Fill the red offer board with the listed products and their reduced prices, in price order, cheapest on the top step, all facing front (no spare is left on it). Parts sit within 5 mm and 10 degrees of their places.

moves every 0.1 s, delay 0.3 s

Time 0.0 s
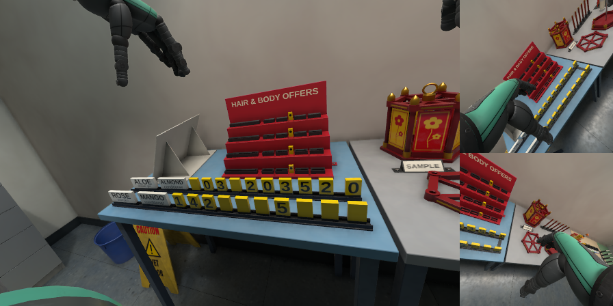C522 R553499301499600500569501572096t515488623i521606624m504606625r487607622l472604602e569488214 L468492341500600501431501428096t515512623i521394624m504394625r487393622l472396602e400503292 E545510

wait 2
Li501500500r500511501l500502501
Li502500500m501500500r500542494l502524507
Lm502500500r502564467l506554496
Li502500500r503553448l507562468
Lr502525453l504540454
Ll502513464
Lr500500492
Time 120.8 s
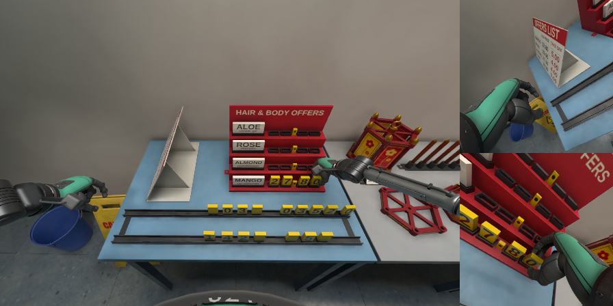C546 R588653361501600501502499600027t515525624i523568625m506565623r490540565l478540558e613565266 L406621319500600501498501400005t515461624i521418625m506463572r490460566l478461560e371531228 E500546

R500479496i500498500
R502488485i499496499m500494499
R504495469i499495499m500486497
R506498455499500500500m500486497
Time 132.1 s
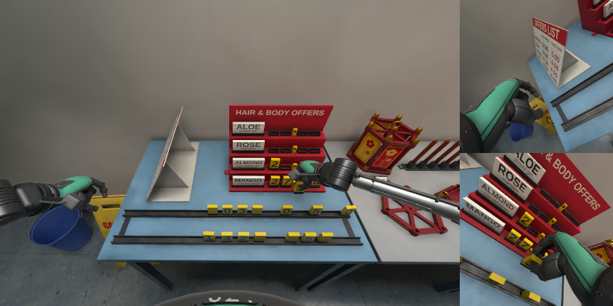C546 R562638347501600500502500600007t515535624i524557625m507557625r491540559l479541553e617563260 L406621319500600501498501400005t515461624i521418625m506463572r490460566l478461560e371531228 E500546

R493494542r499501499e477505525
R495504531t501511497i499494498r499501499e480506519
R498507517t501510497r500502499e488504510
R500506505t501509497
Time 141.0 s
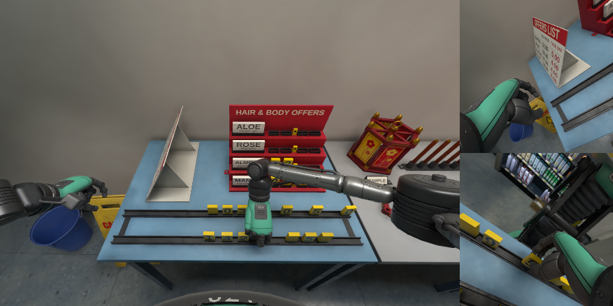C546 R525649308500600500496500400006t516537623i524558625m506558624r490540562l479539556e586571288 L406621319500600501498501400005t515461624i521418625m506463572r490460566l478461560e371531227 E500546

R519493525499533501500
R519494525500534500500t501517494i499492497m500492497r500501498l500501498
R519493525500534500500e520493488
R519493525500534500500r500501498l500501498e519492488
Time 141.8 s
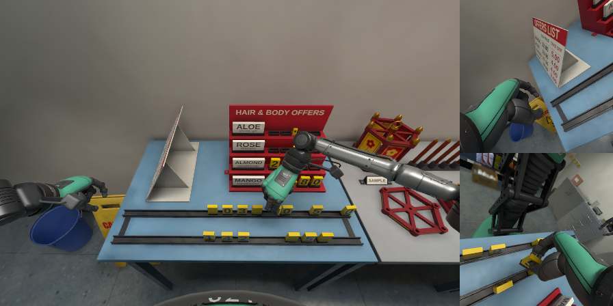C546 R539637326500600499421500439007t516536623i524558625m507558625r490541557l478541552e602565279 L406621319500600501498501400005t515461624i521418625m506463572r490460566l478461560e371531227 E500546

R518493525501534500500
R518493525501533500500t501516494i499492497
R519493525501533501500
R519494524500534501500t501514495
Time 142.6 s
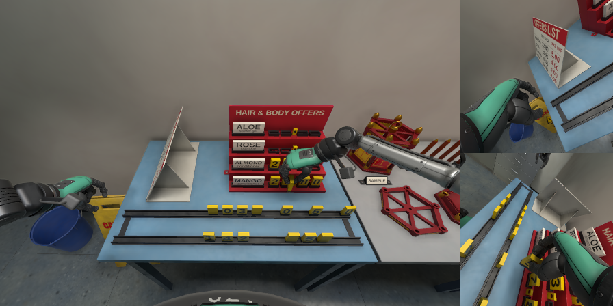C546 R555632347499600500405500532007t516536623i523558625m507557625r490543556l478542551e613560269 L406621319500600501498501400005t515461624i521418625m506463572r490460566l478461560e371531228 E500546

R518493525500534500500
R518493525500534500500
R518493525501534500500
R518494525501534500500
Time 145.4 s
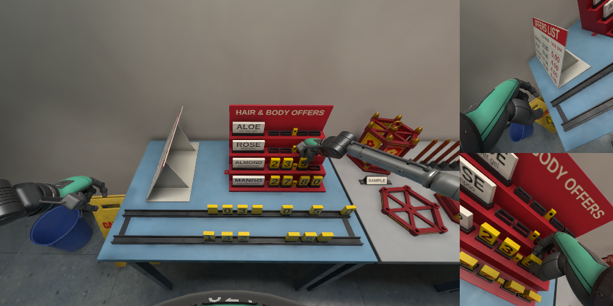C546 R575641374500600504500496600007t516535624i523557624m506557624r490543556l478542551e607564275 L406621319500600501498501400005t515461624i521418625m506463572r490460566l478461560e371531228 E500546

Rt500499500i500501500m499501500
Rt500499500i500502500m500502500
Rt500499499i500502500m500503500
Rt500499499i500503500m500504500
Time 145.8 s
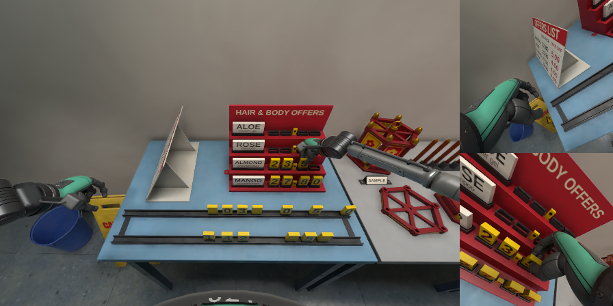C546 R575641374500600504500496600008t516534624i523558625m507557624r490543556l478542551e607564275 L406621319500600501498501400005t515461624i521418625m506463572r490460566l478461560e371531228 E500546

R500502500t500495500i500506500m500509501r500499501l500499501
Rt500491501i500508501m500513502r500497503l500500503
Rt500493501m500516503r500498506l500499503
Ri501506501m500517504r500499504l501498506
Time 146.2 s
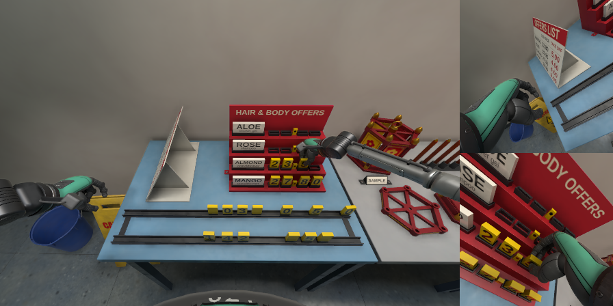C546 R575641374500600504500496600012t516532623i523560625m506557623r490543556l478542551e607564275 L406621319500600501498501400005t515461624i521418625m506463572r490460566l478461560e371531228 E500546

Ri501506501m500517504r500500503
Rm501516504r500500502
Ri501505500m501517504r500500502l500500502
R501498503r500500502l500500502
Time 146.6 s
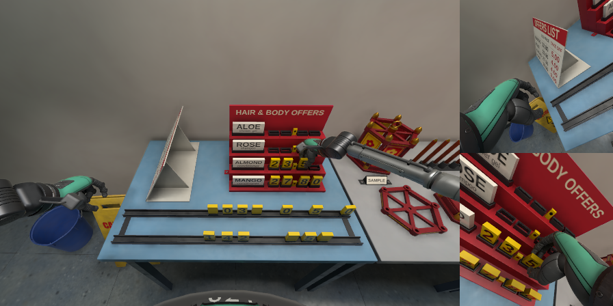C546 R575640374501600504500496600025t515525624i523566625m506563623r490540561l478540556e608564275 L406620319500600501498501400005t515461624i521418625m506463572r490460566l478461560e371531228 E500546

R500492503i500505501m501518505r500500502
R500484503i500504501r500500502
R501478501i500500501r500500502
R504480496i500497500m500504501
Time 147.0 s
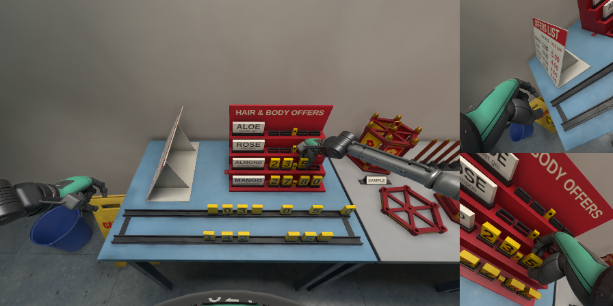C546 R575640373501600503500497600030t515524624i524569625m506569624r490540564l478539559e608564275 L406620319500600501498501400005t515461624i521418625m506463572r490460566l478461560e371531228 E500546

R508486488m500491498
R518497475499499500500m499488498
R528507463
R533513457499499500500m500495499
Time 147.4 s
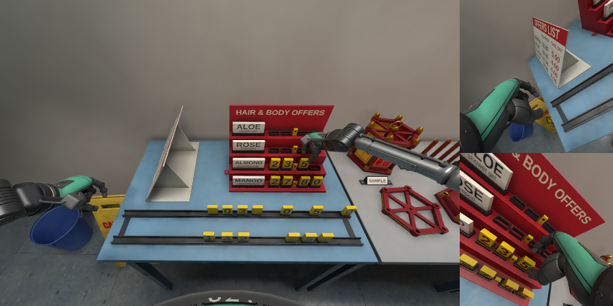C546 R576632371500600503500497600035t515524624i524570626m507579627r490540566l478539560e612560271 L406621319500600501498501400005t515461624i521418625m506463572r490460566l478461560e371531227 E500546

R533514457
R532515457498499501500
R531515457
R531515458498499500500
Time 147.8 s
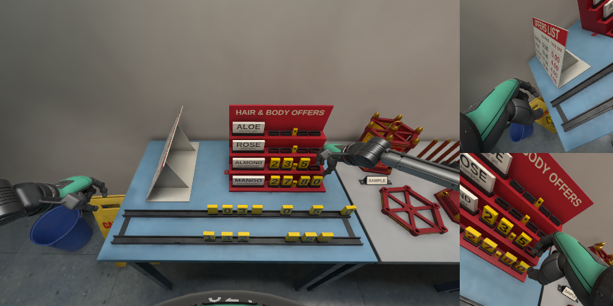C546 R587635357501600502499498600030t515524624i524569626m506570626r490540566l478539560e619556261 L406621319500600501498501400005t515461624i521418625m506463572r490460566l478461560e371531228 E500546

R530516459
R526519466499499500500
R518522475
R510516487
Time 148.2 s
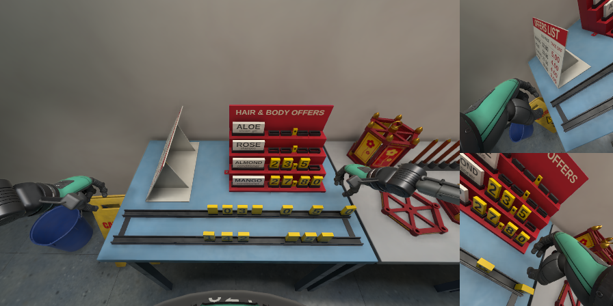C546 R602642337500600500497500600030t515524624i524569626m507569625r490540566l478539560e626547245 L406621319500600501498501400005t515461624i521418625m506463572r490460566l478461560e371531227 E500546

R503508496
hold
hold
hold
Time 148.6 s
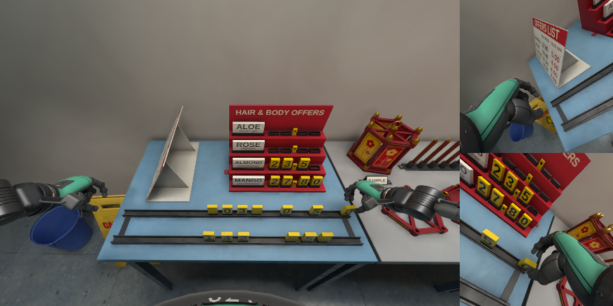C546 R607648330500600500497500600030t515524624i524569626m507569625r490540566l478539560e626546243 L406621319500600501498501400005t515461624i521418625m506463572r490460566l478461560e371531228 E500546

R501510500500499499500t500505500i500493500m500494500
R501520499499499499500t500511500m500489500
R500519499t499511500i500493500
R500511500t499504500i500493500
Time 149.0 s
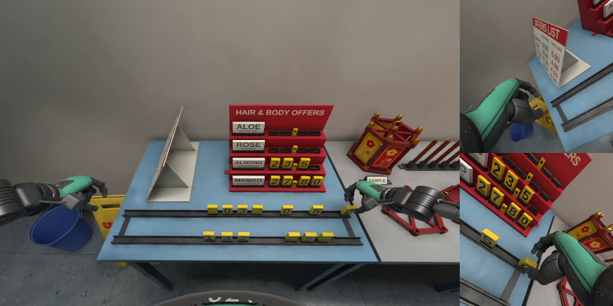C546 R607650330501600500496500600028t516525624i524568626m507568625r490540566l478539560e626547244 L406621319500600501498501400005t515461624i521418625m506463572r490460566l478461560e371531228 E500546

R500504501t500501500i500497500m500499500
Rt501507497i499495498m499496498r500500499l500500499
Rt502515495i498493497m499493497r500500497l501500497
Rt502517494i498492497m499491496
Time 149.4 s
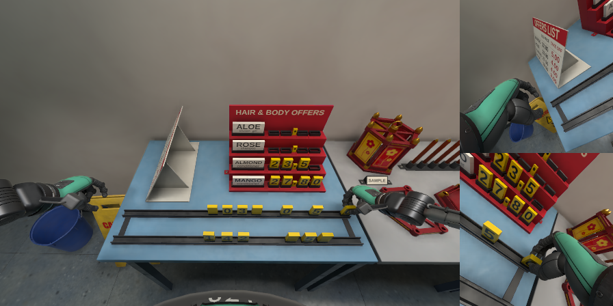C546 R607655330501600499496501600011t515533625i524559626m507559625r490540566l478539560e625551245 L406621319500600501498501400005t515461624i521418625m506463572r490460566l478461560e371531227 E500546

R500499500i499492497r500500497
R500496500t501516494i499491497r500500497l501500497
R500487500m500491496
R499477502r500500497
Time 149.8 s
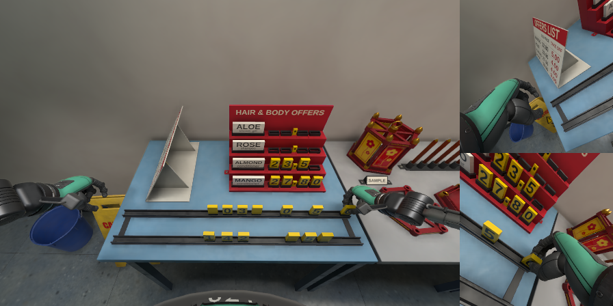C546 R607655330501600499496501600007t515536624i523558625m506557625r491540563l479539557e625551245 L406621319500600501498501400005t515461624i521418625m506463572r490460566l478461560e371531227 E500546

R495468511501500500500t501515495m500492496r499500497l500500498
R489463522
R483469536501501500500t501514496i499493498m499492497r500501498l500501498
R480478545501502500500t501513496i499494498m499493497r500501498e492513527
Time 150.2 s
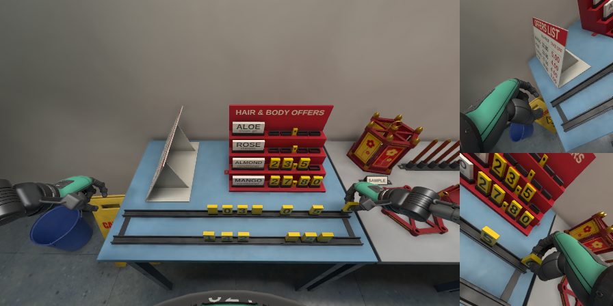C546 R606649331501600499496501600007t515536624i524558625m507557625r491540560l480539554e626548244 L406621319500600501498501400005t515461624i521418625m506463572r490460566l478461560e371531227 E500546

R478485550t501512496e488517534
R478485551501502500500t500510496i499495498m499494497r499501499l500501499e485516536
R477486549502502500500t500509497i499496498
R478487548502502500500t500508498m500495498r500501499
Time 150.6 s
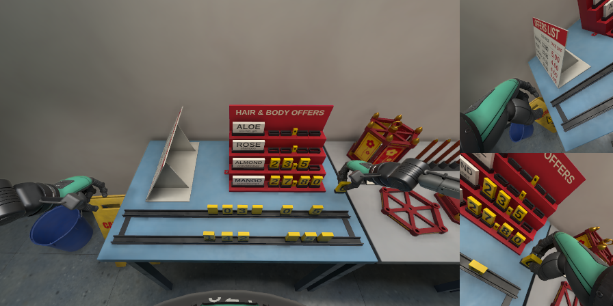C546 R598637349501600501498499600007t515536624i524558625m507557625r490541557l479540552e623551253 L406621319500600501498501400005t515461624i521418625m506463572r490460566l478461560e371531228 E500546

R481496541t501510497m500495498r500502499l500501499
R485503532501501500500t501513496i499495498m500494497
R492506518
R498504507i499494499m499493497
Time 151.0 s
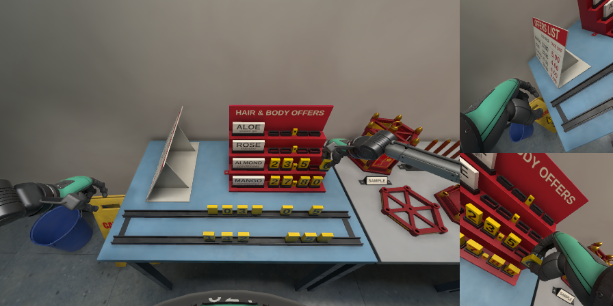C546 R590633367500600502500498600008t515535624i524558625m506557625r490541557l479541552e617556264 L406621319500600501498501400005t515461624i521418625m506463572r490460566l478461560e371531228 E500546

R501502500
hold
hold
Rt500510497i499495498m500494498
